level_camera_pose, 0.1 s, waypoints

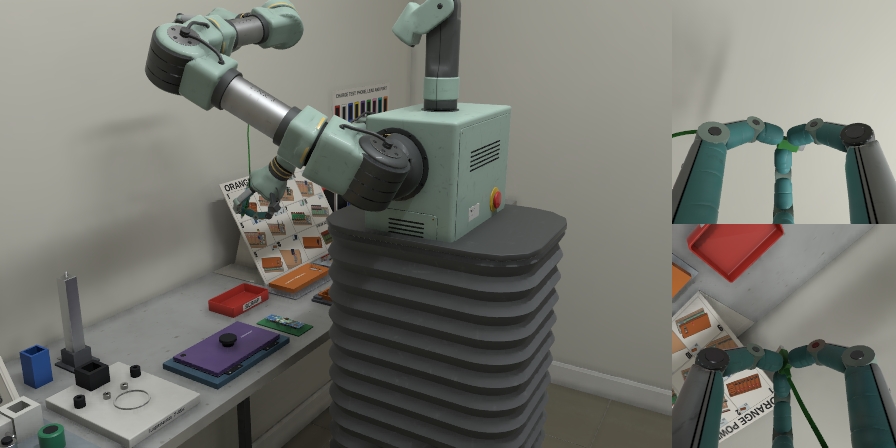R -231 443 1562, -62 73 29, -75 -66 4, 10, tips 0 -10 131, 13 6 132, -13 5 132. L -328 25 1408, -93 12 35, -35 -59 -73, 10, tips 0 12 132, 11 -3 132, -13 -8 132. Base. Camera 679, 0 29 96, 100 0 0
R442611641438573529425434504010t500500500i500500500m500500500 L418506602407512535465441427010t500500500i500500500m500500500 B500500500

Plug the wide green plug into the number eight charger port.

R446592654429568516433441455000t500514488i477489481m523489481 L408524593406527520474475407000t500492494i488505490m515509489
